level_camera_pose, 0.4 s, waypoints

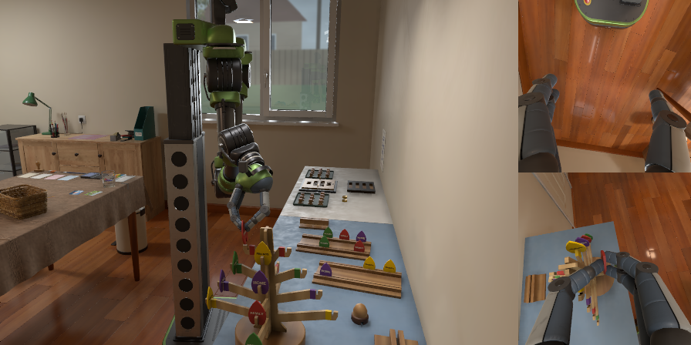R -33 332 840, -19 76 -62, -95 2 31, 0, tips 0 -7 143, 12 6 146, -12 6 146. L -154 517 2047, 0 100 0, -100 0 5, 126, tips 0 75 145, 12 -74 147, -12 -74 147. Base. Camera 1404, 0 24 97, 100 0 0
R492583460481576438405502531000t500500500i500500500m500500500 L461629762500600500400500505126t500500500i500500500m500500500 B500500500

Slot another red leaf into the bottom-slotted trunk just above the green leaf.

R493585460478576439405498532000t500527483i500474484m500475485
